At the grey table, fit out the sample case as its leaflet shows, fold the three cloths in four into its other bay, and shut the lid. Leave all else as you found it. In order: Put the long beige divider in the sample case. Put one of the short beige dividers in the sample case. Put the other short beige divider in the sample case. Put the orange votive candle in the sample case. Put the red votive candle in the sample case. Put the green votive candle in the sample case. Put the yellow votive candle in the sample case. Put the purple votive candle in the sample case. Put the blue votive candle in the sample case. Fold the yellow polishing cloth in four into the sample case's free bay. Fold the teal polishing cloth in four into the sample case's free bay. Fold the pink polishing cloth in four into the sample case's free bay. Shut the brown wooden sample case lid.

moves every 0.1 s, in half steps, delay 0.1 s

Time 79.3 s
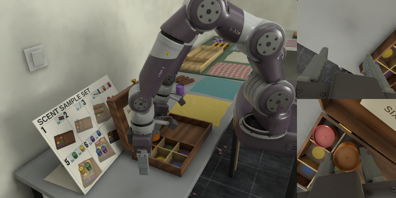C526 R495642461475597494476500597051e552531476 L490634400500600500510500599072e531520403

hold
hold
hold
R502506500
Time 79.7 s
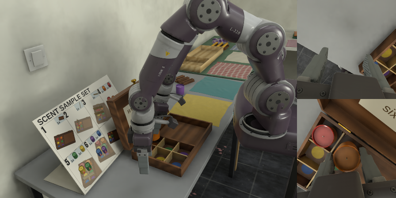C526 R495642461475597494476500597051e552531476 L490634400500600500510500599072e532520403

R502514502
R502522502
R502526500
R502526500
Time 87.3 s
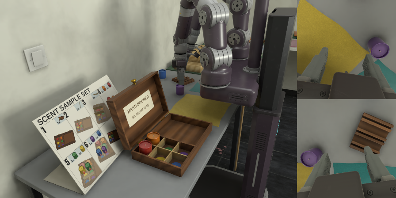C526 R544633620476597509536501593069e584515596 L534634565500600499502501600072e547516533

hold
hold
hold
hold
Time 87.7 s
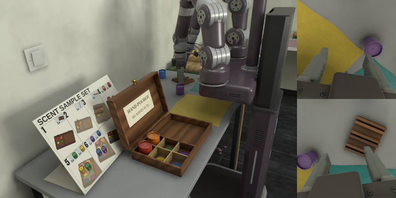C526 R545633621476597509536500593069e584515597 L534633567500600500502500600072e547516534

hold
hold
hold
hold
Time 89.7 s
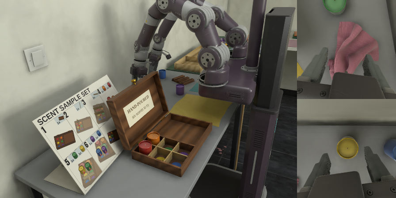C526 R495645628476597508535501594069e550535605 L471638545483598489448500586072e517527526

R498510502 L439508423494482507500
L449510432496484507500
R502498500 L464520449497488505500
L477532466
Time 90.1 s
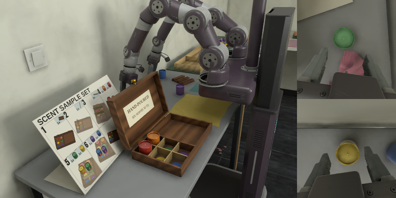C526 R494647629476597509535501593069e549537605 L459640530481597485438500578072e510531520

L488534481
L494526489
L499514494
hold
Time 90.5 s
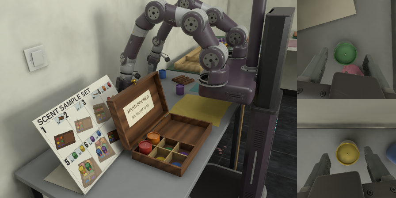C526 R494647629476597509535501593069e549537605 L457647526480597484437500578072e507535520

hold
hold
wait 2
L504496501
hold
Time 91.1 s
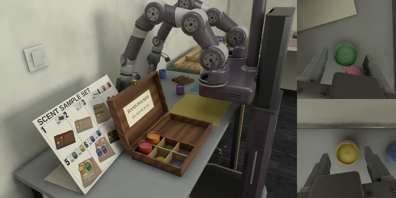C526 R494647629476597509535501593069e549537605 L457647526480597484437500578072e507535520

L502498500
hold
hold
R502508500 L502514500
R502520500 L502528498
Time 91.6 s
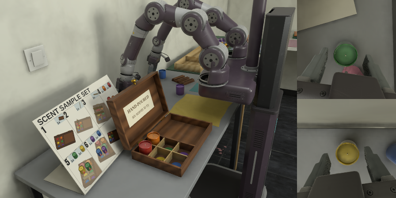C526 R494647629476597509535501594069e549537605 L457647527480597484437500578072e506536520

R500526500 L502532498
R500524500 L502526498
R502520498 L502514500
R502516498
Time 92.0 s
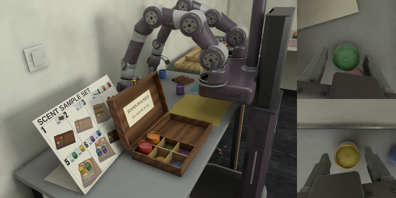C526 R494652629476597509535501593069e547540606 L457653526480597483437501578072e505539521

hold
hold
R502498500
R502498500500500500475 L502498498500498500472
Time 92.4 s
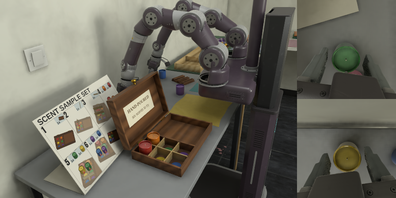C526 R494654629476597509535501594069e546542606 L457654527480597484437500578072e504540521

hold
L502498500500500500500
hold
hold
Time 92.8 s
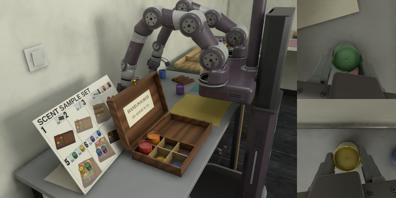C526 R494654629476597509535500593051e546542606 L457654526480597483437500577051e504540521

hold
R502486498500500500490 L502484500500500500490
R504470499 L503466503
R511448496 L511444515
R522432494 L523432527
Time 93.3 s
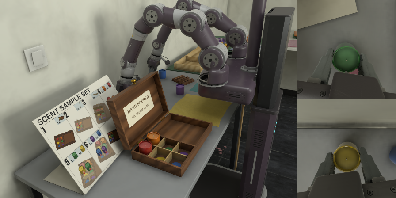C526 R494651629476597509535500593051e547540606 L457649527480597484437500578051e506538521

R541424492 L535428548500502500500
R559428492500496500500 L547436565500506500500
R578450490500490500500 L559456576500512500500
R592474489500484500500 L569476580500518500500
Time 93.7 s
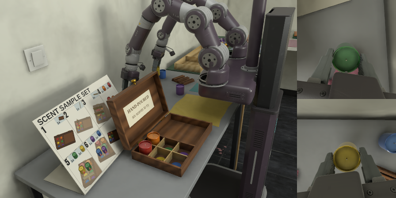C526 R503636627475596509534500594051e556527603 L464636538479596484439500579051e514528524

R600492491500480498500 L572490583500524498500
R603498489500478498500 L574496584500526498500
R601500489500478498500 L577500580500526498500
R598500491500480498500 L582498575502526500500
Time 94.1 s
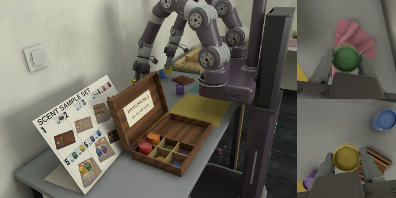C526 R523634625474596505520500598051e567519603 L479634555477596487453501588051e524525531

R592500489498482498500 L591498561502526500500
R582500491500484500500 L599500544500528498500
R567502492500486500500 L604500520500528498500
R555502491500488498500e529498498 L606500502500526498500
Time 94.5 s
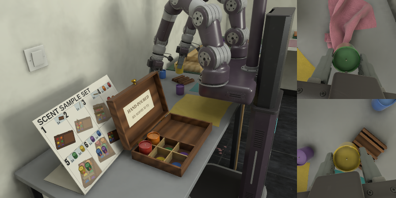C526 R542634624473596501506500600051e582517601 L500634567474596492473500596051e537523536

R541500492500492498500e518494502 L598500491500522498500
R530498494500494498500 L587500486500518498500
R517498498 L573500485500516498500
L562500487500514498500
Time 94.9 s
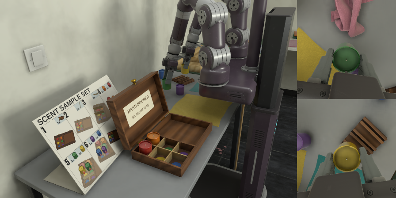C526 R549634623474597500501500600051e585516602 L518634566474596497487500599051e547519534

L547500490500510498500
L535500491498506500500
L520498494500504500500
R500498498
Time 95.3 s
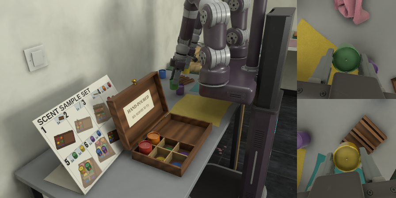C526 R549634623475597500501500600051e585516602 L525634565474596497492500600051e551519532

hold
hold
hold
hold
B497505501
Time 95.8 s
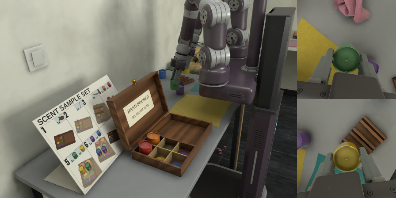C526 R549634623475597500501500600051e585516602 L526634564474597498493500600051e551518532

B491512503
L501498494500500500500 B484522506
B478530509
B472538511
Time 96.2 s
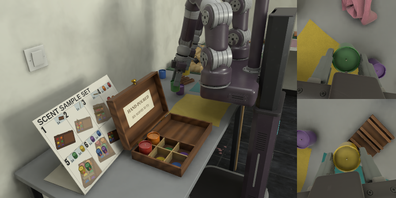C526 R548635613475597499500500600051e585515591 L526634554474597497491501600051e552518521

B468544513
B464550514
B461553515
L500498498 B459555516
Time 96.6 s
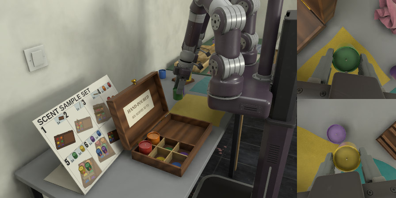C526 R547635590475597499496500600051e585516573 L527634530474597496488501599051e554518502

B459556516
B460555515
B461553515
B464549514
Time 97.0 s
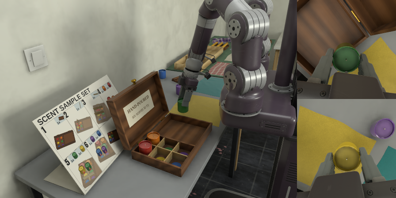C526 R548634554475597498491500600051e586516537 L531634494475597495483500598051e559519464

B468544512
R502498500500500502500 B474537510
B479529509
B485520506
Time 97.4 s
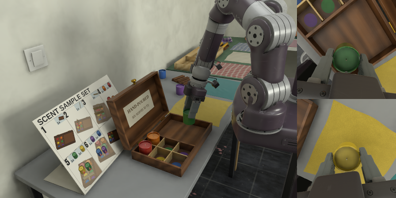C526 R549634532474597497488500599051e588516516 L534634471475597495480500598051e563519443

B491511503
hold
hold
hold
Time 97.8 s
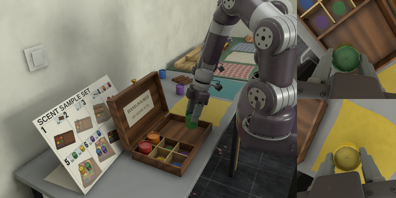C526 R549634529474597497488500599051e589516513 L535634467475597494479500598051e564519439

hold
hold
hold
hold
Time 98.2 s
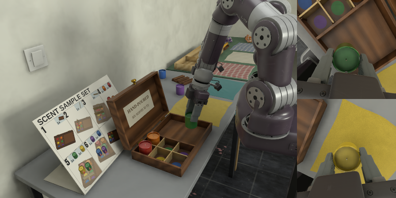C526 R549634529474597497488500599051e589516513 L534634468475597494479500598051e564519440

hold
L488498489500504500500
L474500480500510500500
L458500468500516500500
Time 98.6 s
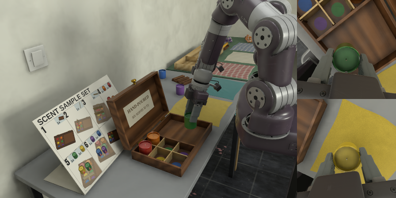C526 R549634530474597496487500599051e589516513 L532635466475597495482500598051e563518439

L445500460500520502500
L436500454500524502500
L432500453500524502500
L436500454500524502500
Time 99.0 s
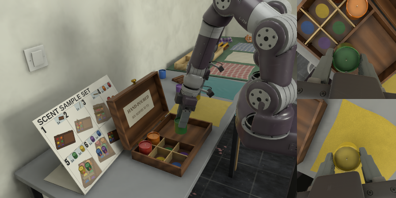C526 R549634529474597496488500599051e589516513 L519635458475597500499500600051e555518434

L445502460500520502500
L461514473500514502500
L475524484500508502500
L487526493
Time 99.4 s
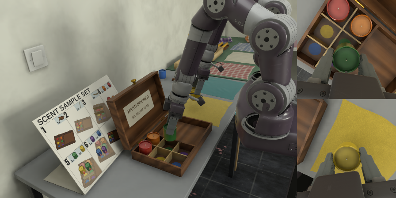C526 R549634529474597497488500599051e589516513 L511638452475597502509500600051e550519431

L494520499
L500510500
hold
hold
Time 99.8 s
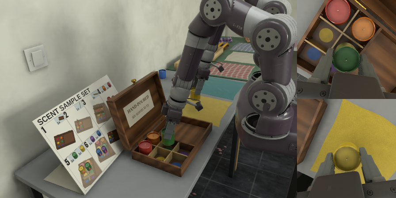C526 R549634529474597497488500599051e589516513 L509642452474597502510500600051e548523431

hold
L500506498
L498516498
L498522498
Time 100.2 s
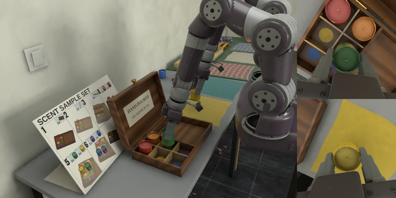C526 R549634529474597497488500599051e589516513 L509643452474597502510500600051e548524431

L500526498
L502526498
L503524497
L502518498
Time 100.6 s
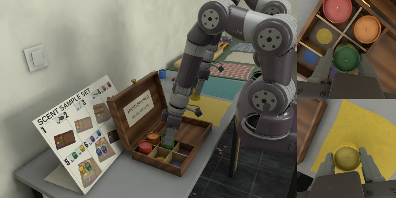C526 R549634529474597497488500599051e589516513 L509649451474597502510500600051e547529432

L502514498
L502510498
L500508498
hold
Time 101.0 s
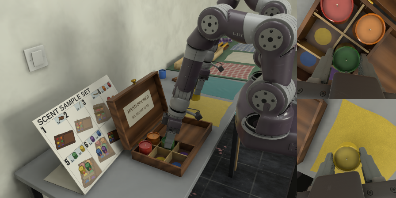C526 R549634529474597497488500599051e589516513 L509652451474597502510500600051e547533432

hold
hold
L500504498500500500513
hold
hold
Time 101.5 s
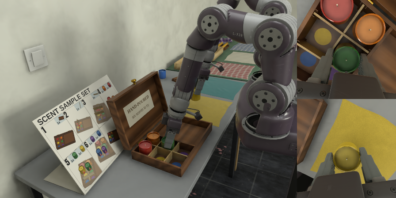C526 R549634529474597497488500599051e589516513 L509653451475597502510500600064e546534432

hold
L502490498
L502478498
R498498489 L501460494
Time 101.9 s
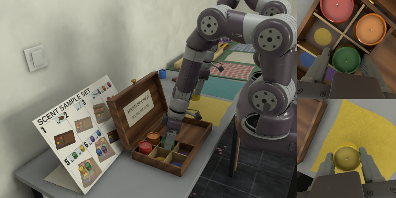C526 R549634529474597497488500599051e589516513 L509652451474597502510500600064e546533432

R489498473 L498444483
R478496452500498500500 L490442461500502500500
R467496434 L481450435498506498500
R463496426500496502500 L476464423497510495503
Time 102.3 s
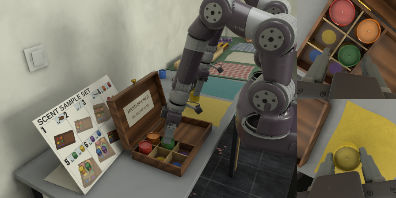C526 R546634523475597497487500599051e586515508 L508641446474597503511500599064e546521427

R465496427 L473480427497512493500
R467496434498496502500 L471490434498512491500
R476498450 L478496450497510493500
R487498475 L489500475
